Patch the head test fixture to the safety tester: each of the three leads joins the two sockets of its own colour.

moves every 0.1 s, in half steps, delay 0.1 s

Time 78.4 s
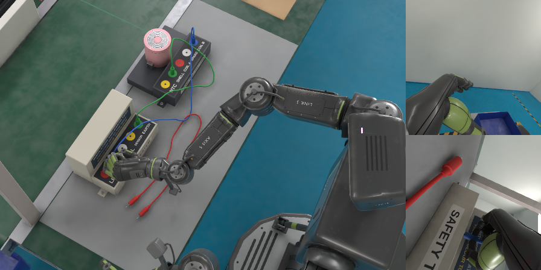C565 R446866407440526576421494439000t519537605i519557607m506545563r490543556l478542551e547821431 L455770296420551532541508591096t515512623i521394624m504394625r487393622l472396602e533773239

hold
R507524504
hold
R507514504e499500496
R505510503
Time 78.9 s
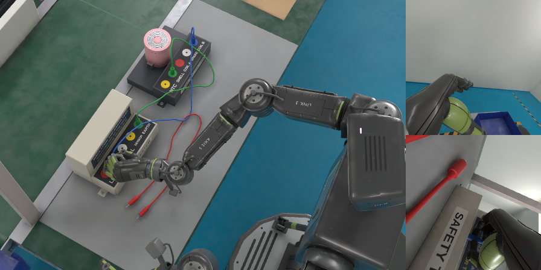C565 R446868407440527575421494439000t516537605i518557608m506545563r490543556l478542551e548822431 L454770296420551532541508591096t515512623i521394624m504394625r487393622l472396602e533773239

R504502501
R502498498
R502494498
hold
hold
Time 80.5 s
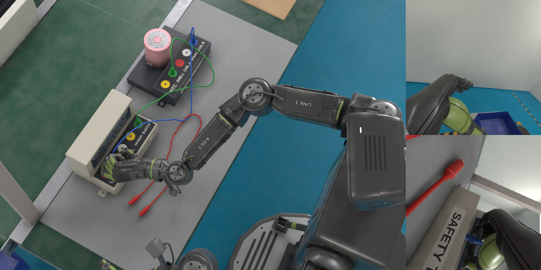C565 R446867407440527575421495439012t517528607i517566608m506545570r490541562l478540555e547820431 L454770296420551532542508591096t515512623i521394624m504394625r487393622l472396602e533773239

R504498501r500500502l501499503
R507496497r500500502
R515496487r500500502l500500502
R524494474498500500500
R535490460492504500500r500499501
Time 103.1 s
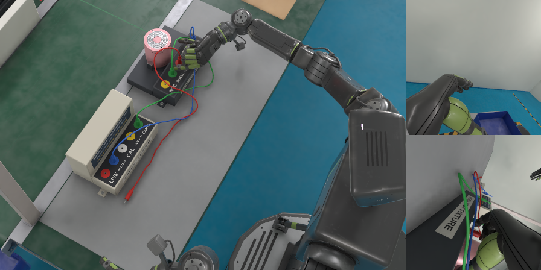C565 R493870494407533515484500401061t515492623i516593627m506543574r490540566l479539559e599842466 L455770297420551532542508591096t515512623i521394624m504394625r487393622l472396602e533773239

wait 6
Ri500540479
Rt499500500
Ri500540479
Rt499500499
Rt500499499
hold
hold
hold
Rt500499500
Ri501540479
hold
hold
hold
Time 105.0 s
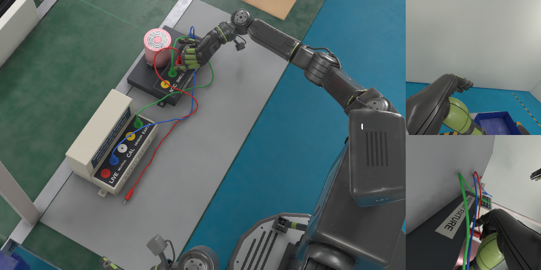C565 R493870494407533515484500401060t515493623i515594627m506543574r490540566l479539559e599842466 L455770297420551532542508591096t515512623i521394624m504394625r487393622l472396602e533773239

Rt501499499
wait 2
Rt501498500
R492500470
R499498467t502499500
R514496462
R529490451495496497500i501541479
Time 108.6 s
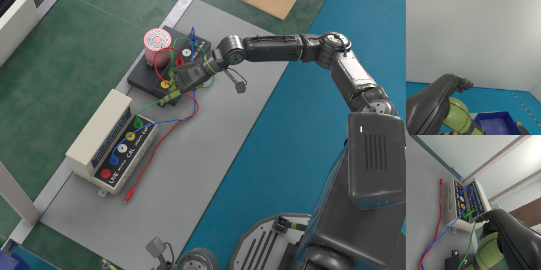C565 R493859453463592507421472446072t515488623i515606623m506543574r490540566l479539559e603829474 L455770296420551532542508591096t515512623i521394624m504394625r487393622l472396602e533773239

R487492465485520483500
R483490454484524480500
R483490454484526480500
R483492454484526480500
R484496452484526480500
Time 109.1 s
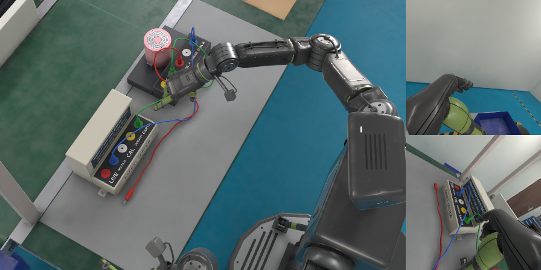C565 R490857444477597501409479463072t515488623i515606623m506543574r490540566l479539559e595829472 L454770296420552532541508591096t515512623i521394624m504394625r487393622l472396602e533773239

R484496450485526483500
R482496447485528483500
R481496443485528485500
R482500439487530485500
R481502435487530485500
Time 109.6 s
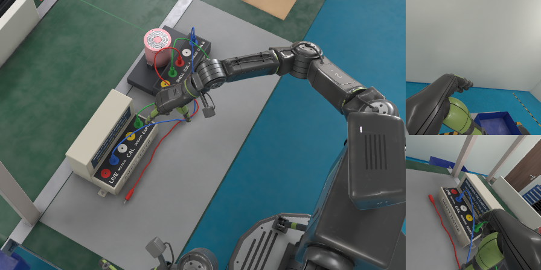C565 R485857429493599490401492490072t515488623i515606623m506543574r490540566l479539559e581830466 L454770296420552532541508591096t515512623i521394624m504394625r487393622l472396602e533773239

R479500432486530487500
R478502428486532489500
R479504424488532491500
R478508422487532493500
R478508420487532495500e455508443
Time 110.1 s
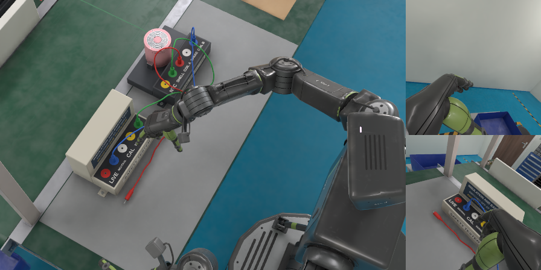C565 R479858409500598479402505520072t515488623i515606623m506543574r490540566l479539559e567832453 L454770296420552532541508591096t515512623i521394624m504394625r487393622l472396602e533773239

R478512422486534497500e459508442
R477512424485534501500
R480518428485534503500
R483522435487532503500
R483526445487528505500
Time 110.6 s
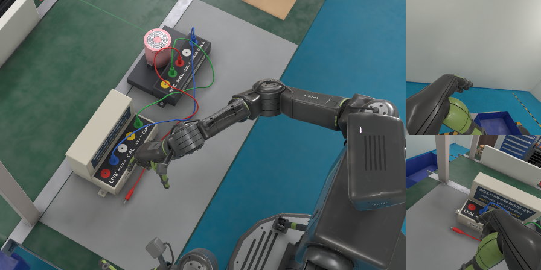C565 R472862387493594467413511549072t515488623i515606623m506543574r490540566l479539559e557836437 L454770296420552532541508591096t515512623i521394624m504394625r487393622l472396602e533773239

R483532454488524508500
R486534470492516507500
R491532486497508504500
R496520497
hold
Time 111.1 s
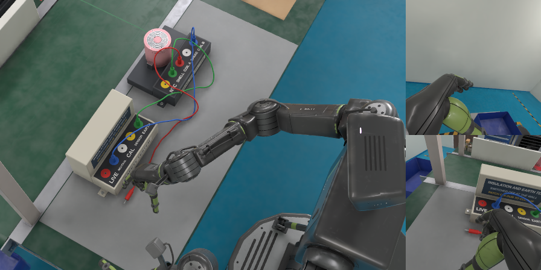C565 R468871376483591462423512563072t515488623i515606623m506543574r490540566l479539559e555842426 L454770296420552532542508591096t515512623i521394624m504394625r487393622l472396602e533773239

hold
hold
hold
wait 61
R501510513500484500500
R501522523500470500500
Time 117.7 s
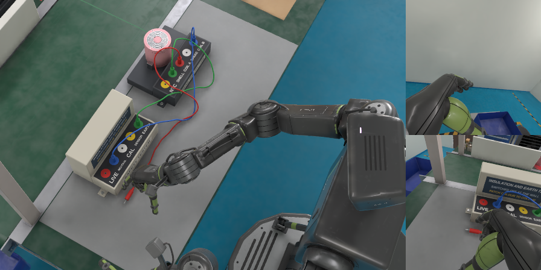C565 R467872376483591462422512562072t515488623i515606623m506543574r490540566l479539559e555842426 L454770296420551532542508591096t515512623i521394624m504394625r487393622l472396602e533773239

R501530523500472500500e512498529
R503530515500480500500e509500516
R502526509
R504522503
R502516500500500500500
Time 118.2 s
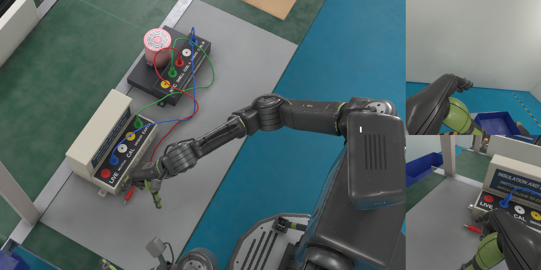C565 R468881380491591459412512546072t515488623i515606623m506543574r490540566l479539559e559843431 L454770296420552532542508591096t515512623i521394624m504394625r487393622l472396602e533773239

R502510500
R502504500
hold
hold
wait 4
R509496498t500504501i500496501
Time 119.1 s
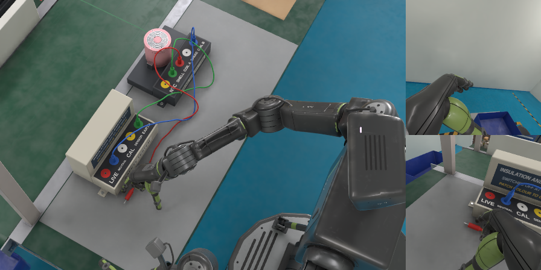C565 R468883380491591459412512546072t515488623i515606623m506543574r490540566l479539559e559844431 L454770296420552532542508591096t515512623i521394624m504394625r487393622l472396602e533773239

R515496495t500516501i500482498
R522498492t500516499i500482497
R527498489t500513496i500484491
R529498488t500510490i501487485
R530498486t501511484i501489487
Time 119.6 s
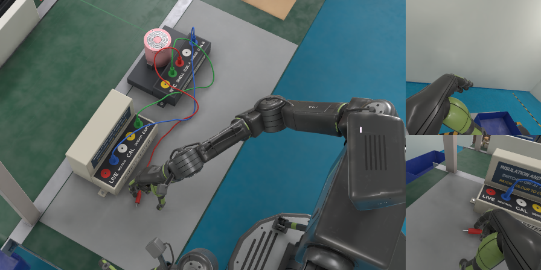C565 R472882378491591459412512547043t515506621i515584618m506543574r490540566l479539559e561846432 L454770296420551532542508591096t515512623i521394624m504394625r487393622l472396602e533773239

R527498487t501511487i501490493
R520496490t501511491i501491498
R513484495t501510497i501495500
R506472499t501511499i501495500
R502464500t500504501i500499500e487482505
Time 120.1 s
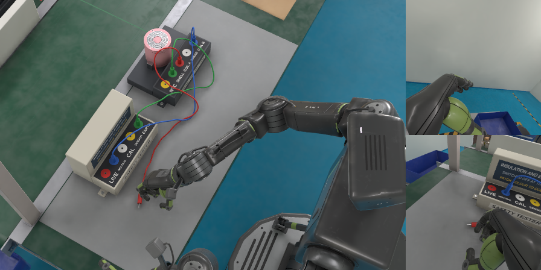C565 R477880375491591459412512547019t517523606i517569608m506543574r490540566l479539559e563848432 L454770296420551532542508591096t515512623i521394624m504394625r487393622l472396602e533773239

R500464502500498500500t500501499i501493498m500500499r500500499l500500499
R497478505502492502500t500498500i500497500m500501500r499500500l500500501
R494492511501488504500t500502499
R491502514503484507500t500503500m500500501r500500501l500500501
R491502514502482509500t501510497i502491496m500500499r500500499l500500498
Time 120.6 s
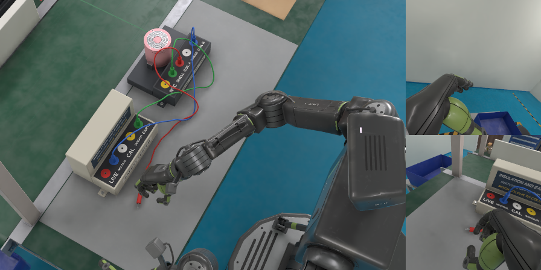C565 R476875377491591460409510541013t517527606i518565608m506544574r490540566l479539560e561844435 L454770296420552532542508591096t515512623i521394624m504394625r487393622l472396602e533773239

R491504514503480507500t500502500i499500500m500500501r501500500l501500500
R489502514503480507500i499502501
R489502512502482509500i499505502m500500501r500500501l500500501
R491504512501486506500t500498501
R496510511501490504500
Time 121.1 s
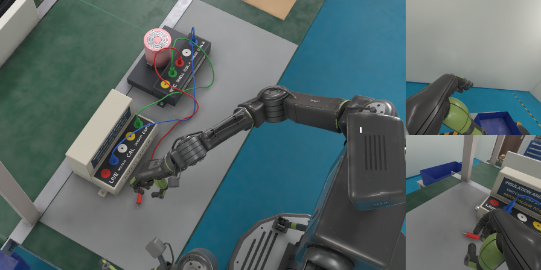C565 R472877380492592461403502524010t517530606i518565608m506544575r490540566l479539560e562843438 L454770296420552532542508591096t515512623i521394624m504394625r487393622l472396602e533773239

R496514509501492504500
R499512504
hold
hold
hold
R489506502498500502500
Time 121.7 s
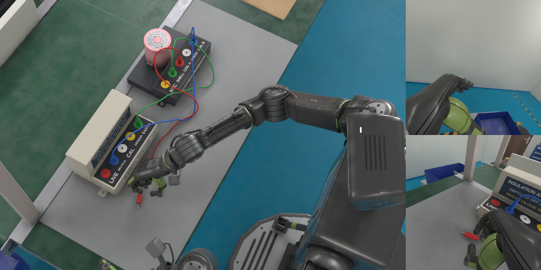C565 R471880382493592461402500519010t517529606i518565608m506544575r490540566l478539560e563844439 L454770296420551532542508591096t515512623i521394624m504394625r487393622l472396602e533773239

R479514504495498503500
R479520504
R485522503498500502500
R494522501
R500518500
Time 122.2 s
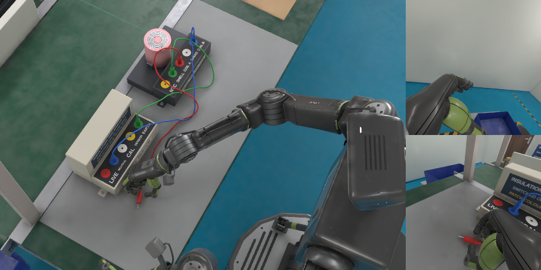C565 R467884382492591458402500518010t517529606i518565608m506544575r490540566l478539560e562844436 L454770296420552532542508591096t515512623i521394624m504394625r487393622l472396602e533773239

R502516500
R502514502
R502510502
R502506500
hold
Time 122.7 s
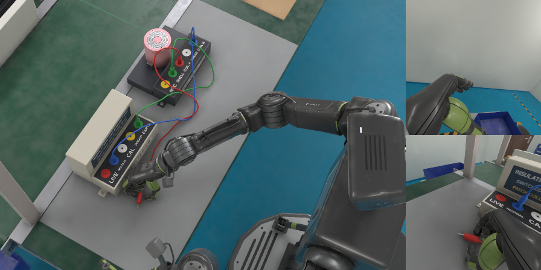C565 R466888382492590458402499518010t518529606i518565608m506544575r490540566l478539560e563846435 L455770296420551532542508591096t515512623i521394624m504394625r487393622l472396602e533773239

hold
Rt499505500i500495500
hold
hold
Ri501495500
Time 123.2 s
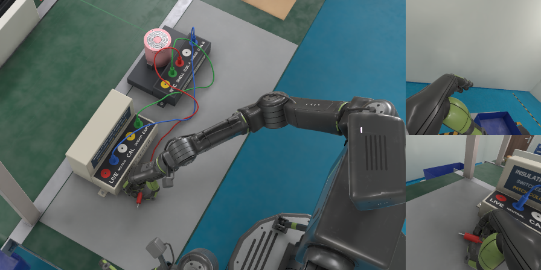C565 R466888382491590458402499519005t518532606i518561608m506544574r490540566l478539560e563846435 L455770296420551532542508591096t515512623i521394624m504394625r487393622l472396602e533773239

Rt500501501
Rt500502501i501495500
Rt500501500i500498499
Rt500507497i501492496m500500497r500500498l500500498
Rt501513493i502487492r500500497l501500497
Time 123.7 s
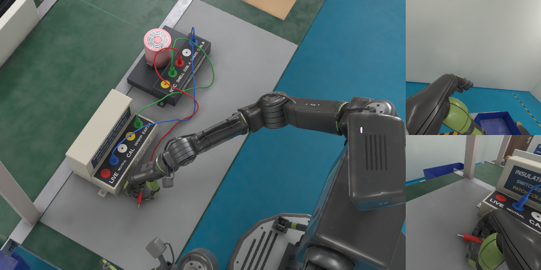C565 R466888382491590458402499519002t518534606i519558608m506544574r490540566l478539560e563846435 L455770296420551532542508591096t515512623i521394624m504394625r487393622l472396602e533773239

Rt501515493i503486492m500500497
Ri502486492m500500497r500500497l501501497
R504496503t501514493m500500497r500500497
R504486503m500500497l500500498
R502472500t501512493i502488493m500500497r500500497l500500498e494486509
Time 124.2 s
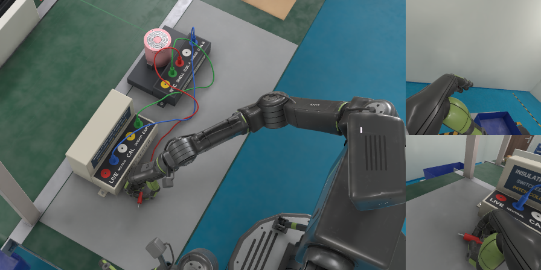C565 R467888382492591458402500519000t518535606i519556607m507544569r490540561l479540555e563846435 L454770296420552532542508591096t515512623i521394624m504394625r487393622l472396602e533773239

R502458500t501508496i502492496m500500497l500500498
R504452501t500506497i500494497m500500497r500501497l500501498
R504452501t501506497m500500497l500501498
R502468500m500500497r500501498l500501498
R502488500m500501498
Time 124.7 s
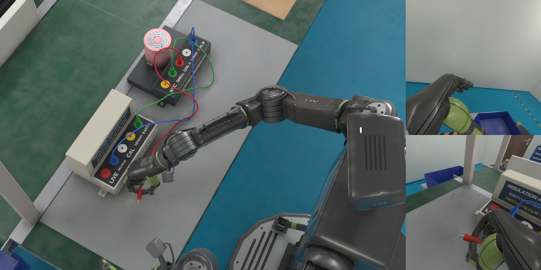C565 R467878382491591458402499519001t517535606i519556608m507544564r490541558l478541552e561842438 L455770296420551532542508591096t515512623i521394624m504394625r487393622l472396602e533773239

hold
Rr499501499l500501499
R502494500t501508496i502493496
R502480500t501512494i502489494r499502499
R500464502502498500500
R493456503511494504500t502513493i502488493
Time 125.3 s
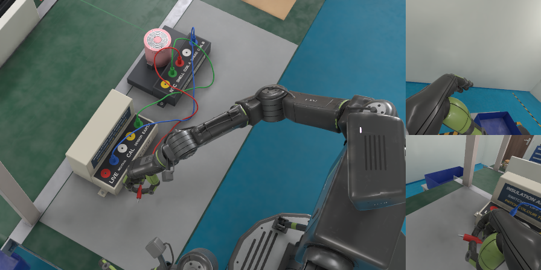C565 R467876382492590458402500519001t518535606i519556608m507545563r490542556l478542551e561841438 L454770296420552532542508591096t515512623i521394624m504394625r487393622l472396602e533773239

R491458504521490506500
R489464502529488510500
R489474504532488511500
R489480504532488511500
R489482504532486511500
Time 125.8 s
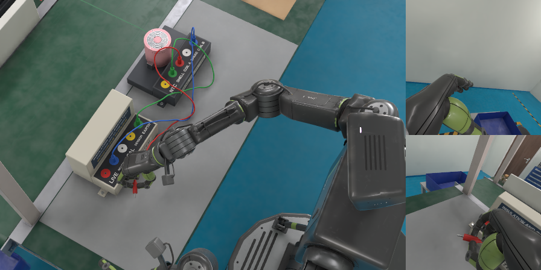C565 R463866383488597477401490509001t518535606i521556608m507545563r490543556l478542551e556834438 L454770296420551532542508591096t515512623i521394624m504394625r487393622l472396602e533773239

R487482503532486511500
R487484503532488511500e483470492
R489484502532486511500
R489484502532486511500
R489486504532486511500
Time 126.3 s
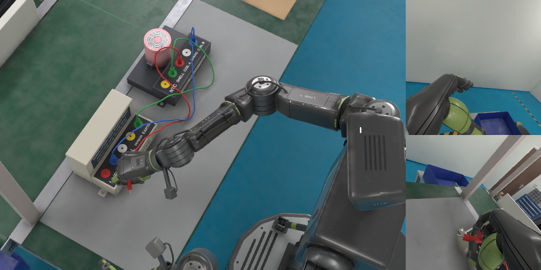C565 R459862385479597508403480489001t518535606i521556608m507545563r490543556l478542551e551825435 L454770296420552532542508591096t515512623i521394624m504394625r487393622l472396602e533773239

R491488504532488511500
R491486504532488513500
R491486502532486511500
R491488502532486511500
R489486504532488511500
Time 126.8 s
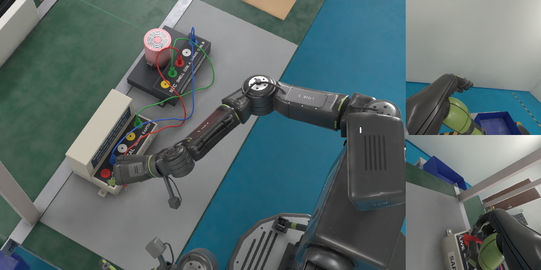C565 R455859387468589531407476472001t518535606i521556608m507545563r490543556l478542551e549822433 L454770296420552532542508591096t515512623i521394624m504394625r487393622l472396602e533773239

R489486504532488511500
R489486504532486511500
R489486504532486511500
R489486506532486511500e491480492
R488488508532486511500
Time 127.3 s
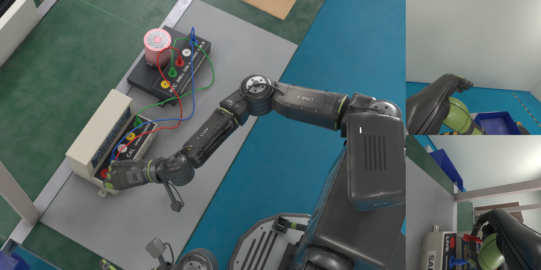C565 R451855389454572552414479453001t518535606i521556608m507545563r490543556l478542551e547818431 L454770296420552532542508591096t515512623i521394624m504394625r487393622l472396602e533773239

R488490508530488510500
R488494510530488510500
R485494511532488511500t503513494
R485500511531488509500
R485508513527488508500
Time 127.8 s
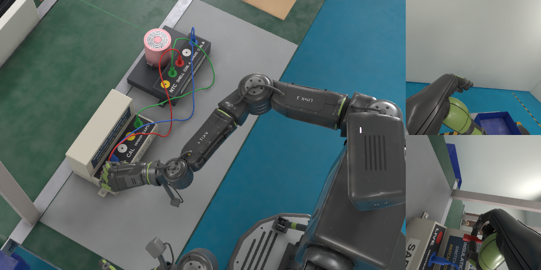C565 R446852391441549564422488438001t518535606i521556608m507545563r490543556l478542551e546815430 L454770296420552532542508591096t515512623i521394624m504394625r487393622l472396602e533773239

R484516517517492506500
R486520519509496504500
R491512512
hold
R502496500500500500500
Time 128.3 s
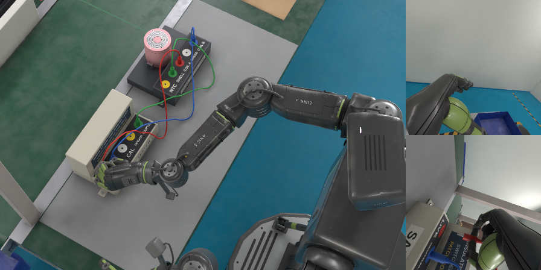C565 R441856395435536567427494432000t519535606i521556608m507545563r490543556l478542551e546817429 L454770296420552532542508591096t515512623i521394624m504394625r487393622l472396602e533773239

hold
hold
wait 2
R499506506497500504500
R496516509495500505500
R498522512495500505500
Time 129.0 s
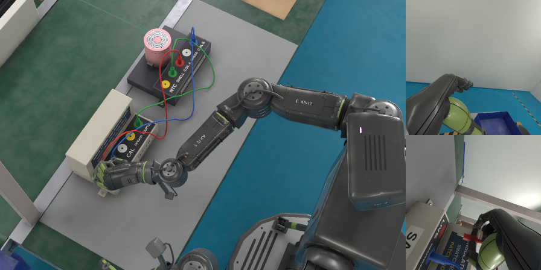C565 R441857396435536567427493432000t519535606i521556608m507545563r490543556l478542551e546818429 L454770296420551532542508591096t515512623i521394624m504394625r487393622l472396602e533773239

R498518510497500505500
R498516508497500504500
R499514506e499506494
R502512502498500502500e501502496
R502508500
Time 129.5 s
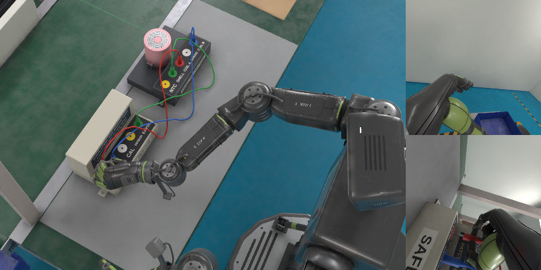C565 R440862398434536566427489433000t519535606i521556608m507545563r490543556l478542551e547822428 L454770296420552532542508591096t515512623i521394624m504394625r487393622l472396602e533773239

R502508500
R502508500e503516495
R504508501e505522495
R504506501e505518495
hold
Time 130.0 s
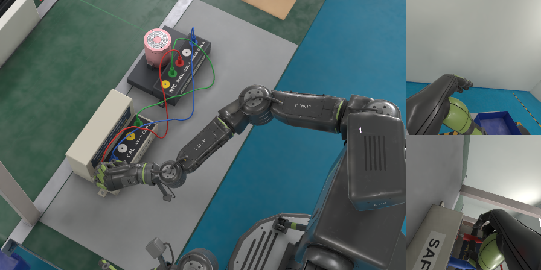C565 R440865398434536566427488433000t519535606i521556608m507545563r490543556l478542551e547825427 L454770296420551532542508591096t515512623i521394624m504394625r487393622l472396602e533773239

R502502500t503515491i501485490
Rt504518489i502483488
Rt505520488i503481487
Rt505523485i504480485
Rt505525483i506478484
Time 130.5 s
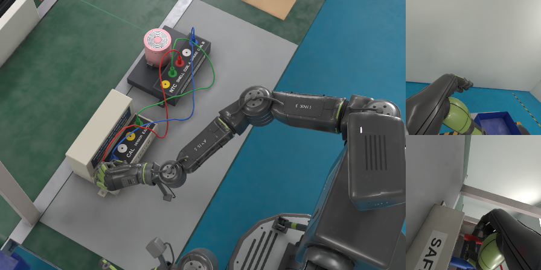C565 R440865398434536566427488433000t519535606i519556607m507545563r490543556l478542551e548826427 L455770296420551532542508591096t515512623i521394624m504394625r487393622l472396602e533773239

Rt505526482i506477483
hold
R500500498500498500500
R502498498502498498500
R503498496505500495500e501502496
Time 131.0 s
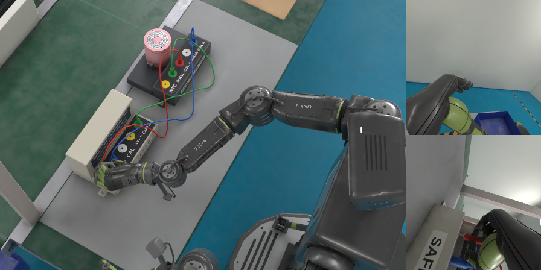C565 R440865398433536565427489432000t519535606i519555608m507545563r490543556l478542551e548826427 L455770296420551532542508591096t515512623i521394624m504394625r487393622l472396602e533773239

R503500496505500495500e500510492
R503504496503500496500e502512492
R505512497502500498500
R506520499
R506522501
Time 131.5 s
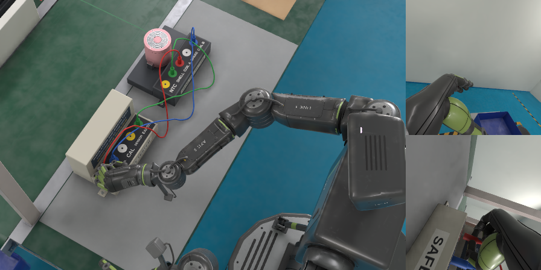C565 R440866397435536567427494432000t519535606i519556608m507545563r490543556l478542551e548828426 L455770296420551532542508591096t515512623i521394624m504394625r487393622l472396602e533773239

R505526503e508522493
R505528503e509526494
R505526503t503525482i506477481e509524494
R507520506
hold
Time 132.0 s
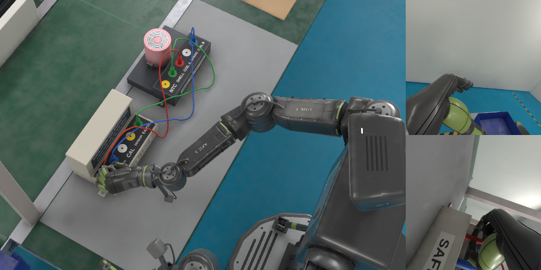C565 R440868397434535567427494432000t517536606i518556608m507545563r490543556l478542551e549831425 L455770296420551532541508591096t515512623i521394624m504394625r487393622l472396602e533773239

R505520507
R503518507
R503512505
R502504502
R500500500500500498500
R500496500
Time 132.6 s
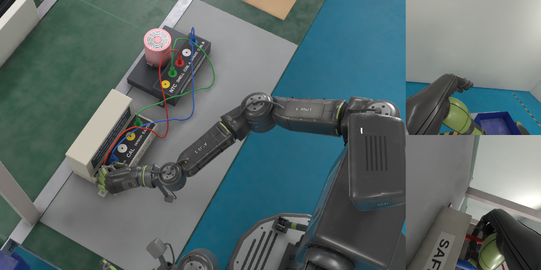C565 R440868397435536567427494432000t517536606i518556608m507545563r490543556l478542551e549832425 L455770296420551532542508591096t515512623i521394624m504394625r487393622l472396602e533773239

hold
R502496500
hold
Rt503523483i505478482
Rt502517490i504483489m500500499
Rt500506497i501494497m500500499
Rt500499500i500501500m500500501
Rt500497500i500503500m500500501
Rt500496500i499505500
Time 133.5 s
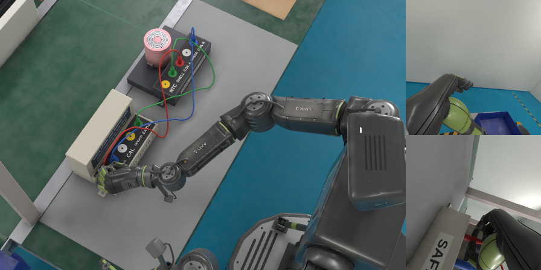C565 R440868397435536567427495432002t517534607i518557609m507545563r490543556l478542551e549831425 L455770296420551532542508591096t515512623i521394624m504394625r487393622l472396602e533773239

Rt500492500i499509499m500499505r500498504l500498503
Rt500493500m500500506r500499504l501497505
Rt500498500i500504500m500500506r500498507l501498506
Rt500502500m500500506
Ri500499500m500499505r500500503l500500504
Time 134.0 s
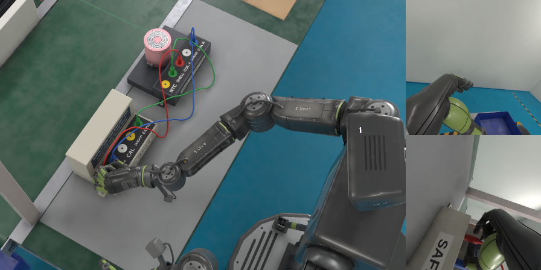C565 R440868397435536567427495432013t517527607i518566608m507544569r490541562l478539556e549831425 L454770296420552532542508591096t515512623i521394624m504394625r487393622l472396602e533773239

Rr500500502l500500502
Rr500500502l500500502
R506496499
R517494489r500500502
R529492478
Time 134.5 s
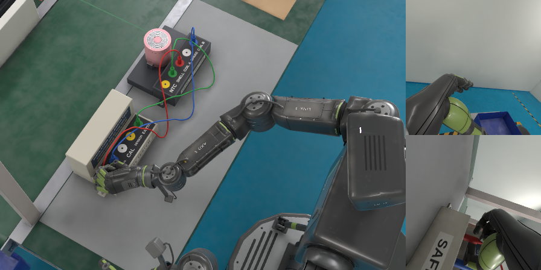C565 R441868397435536567427495432010t517529607i518565608m507543574r490541565l478539559e549831426 L454770296420552532542508591096t515512623i521394624m504394625r487393622l472396602e533773239

R547482469496502499500
R562470468490504500500
R572450480480508500500
R575434495472512498500e517492544
R572428509465514499500e517488546
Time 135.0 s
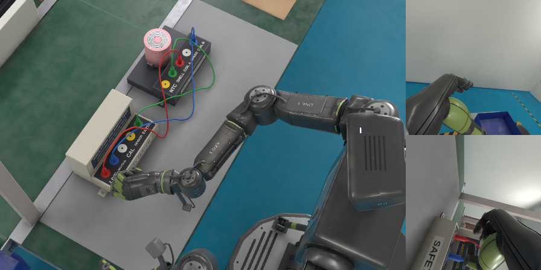C565 R456860390438544565424487436010t517529607i518565608m507543574r490541566l478540559e552833432 L454770296420551532542508591096t515512623i521394624m504394625r487393622l472396602e533773239

R566428516465514499500
R568428518465514499500
R570428517465514499500
R569434514470514498500
R563440513474512499500
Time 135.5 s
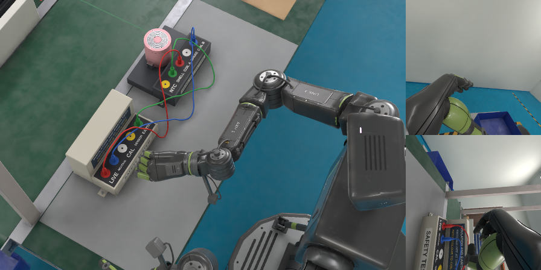C565 R476840393446565553417469454010t517529607i518565608m507543574r490541566l478540559e559831445 L455770296420551532542508591096t515512623i521394624m504394625r487393622l472396602e533773239

R549454510480510498500
R533468507486508499500
R516482503492504500500
R506494501
hold
